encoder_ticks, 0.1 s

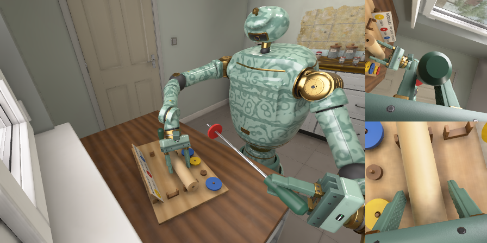R joints 95 10 -97 71 -100 62 -47, 586 63 35, 10 47 -87, 99 -6 8, 66. L joints 23 39 27 92 147 -94 -119, 518 392 212, 55 -83 6, 3 9 100, 25. Torso joints 250. Base. Camera 807 528 520, -41 -78 -48, -87 49 -5
3127,2167,946,2854,909,2749,1509,66,2312,2492,2357,3090,3723,975,698,25,250,0,0,2048

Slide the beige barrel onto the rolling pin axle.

3127,2167,946,2854,909,2750,1509,22,2312,2492,2358,3090,3724,975,699,1,250,0,0,2048
